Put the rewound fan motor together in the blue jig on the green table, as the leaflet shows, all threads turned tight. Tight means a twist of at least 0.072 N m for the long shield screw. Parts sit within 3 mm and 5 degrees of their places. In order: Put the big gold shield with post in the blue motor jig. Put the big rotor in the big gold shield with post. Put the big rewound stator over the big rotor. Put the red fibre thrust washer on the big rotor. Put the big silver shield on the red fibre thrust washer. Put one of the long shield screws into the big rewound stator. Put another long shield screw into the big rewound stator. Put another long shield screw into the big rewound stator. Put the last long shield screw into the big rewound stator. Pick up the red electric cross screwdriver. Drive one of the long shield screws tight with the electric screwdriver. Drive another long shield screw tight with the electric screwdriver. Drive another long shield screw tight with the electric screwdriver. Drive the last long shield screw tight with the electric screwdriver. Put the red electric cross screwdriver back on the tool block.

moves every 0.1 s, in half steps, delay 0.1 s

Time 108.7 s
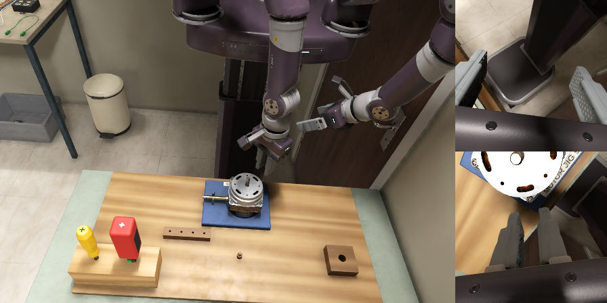C547 R534670390499600498431500572020e522543407 L569655427451570551571499570094e603546384

R465426478502510499500
R448436464500516500505
R432452452501520502500
R421468443501522502505
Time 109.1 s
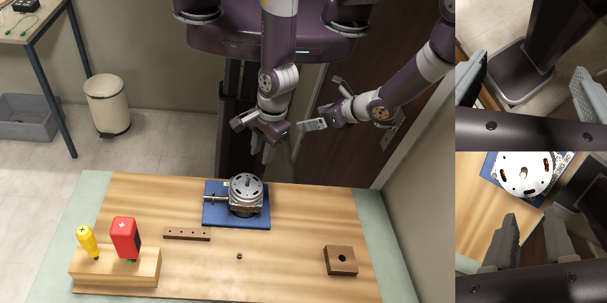C547 R528651385500600499436501577030e514529408 L569655427450570551571499570094e603546384

R416476439500524500500
R416478439500524500506
R416480439500524500500
R416480436498526501505
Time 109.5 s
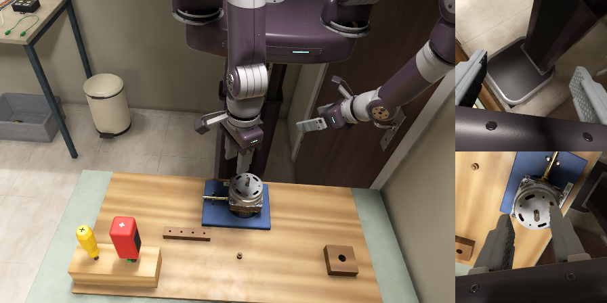C547 R513646373500600499449501586041e501526403 L569655427451570551571499570094e603546384

R416480439498526501500
R416478439498524501505
R416478439500524500500
R416480439500526500505
